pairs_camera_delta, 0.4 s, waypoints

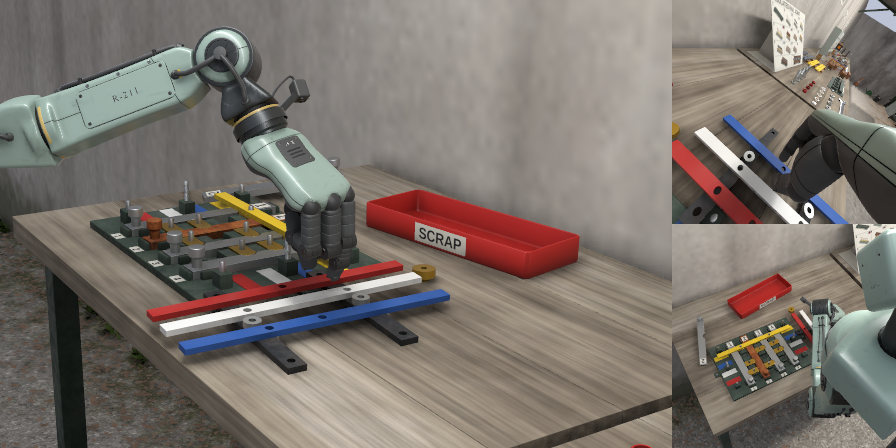R -18 45 1313, 5 92 40, 68 26 -69, 11, tips 19 35 148, 21 77 150, 8 53 85, -13 49 78. Base. Camera 501, 1 -95 -30

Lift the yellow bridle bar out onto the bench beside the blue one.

position x=-1 y=-19 z=+60 rotation rx=-1.0 ry=-23.4 rz=-9.3 grip=+1 thumb thumb_x=+0 thumb_y=+0 thumb_z=+0 index index_x=+0 index_y=+0 index_z=+0 middle middle_x=-1 middle_y=+0 middle_z=+4 ring ring_x=+0 ring_y=+0 ring_z=+1 | base forward=+0 left=+0 turn_left=+0.0
